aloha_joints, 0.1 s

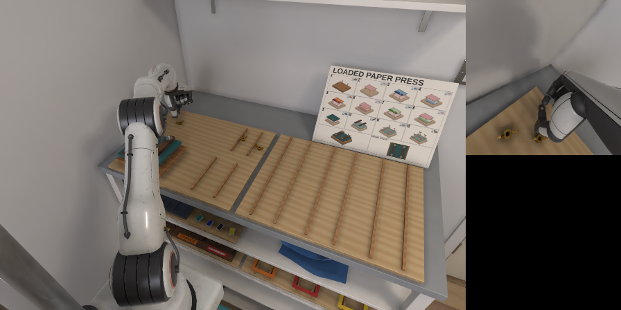R joints -32 51 55 -23 43 8, 785 438 29, 2 1 -100, 94 34 2, 5, tips 25 47 155, 26 84 157, 9 63 90, -14 59 80, -31 59 73. Torso joints 444. Base. Camera -103 -316 742, 66 36 -66, 44 -90 -5
[-0.553, 0.889, 0.965, -0.408, 0.745, 0.142, 0.04, 0.025, 0.047, 0.155, 0.026, 0.084, 0.157, 0.009, 0.063, 0.090, -0.014, 0.059, 0.080, -0.031, 0.059, 0.073, 0.444, 0.000, 0.000, 0.000]

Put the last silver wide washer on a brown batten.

[-0.580, 0.748, 1.153, -0.437, 0.700, 0.215, 0.00, 0.025, 0.052, 0.153, 0.026, 0.079, 0.154, 0.009, 0.063, 0.089, -0.015, 0.061, 0.079, -0.030, 0.059, 0.073, 0.444, 0.000, 0.000, 0.000]
